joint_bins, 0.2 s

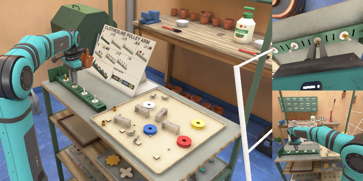R joints -49 -3 104 0 78 44, 436 425 64, 0 0 -100, -7 100 0, 13. Camera -21 -685 667, 53 69 -49, 80 -61 2

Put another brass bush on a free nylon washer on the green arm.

128 128 129 128 127 128 0
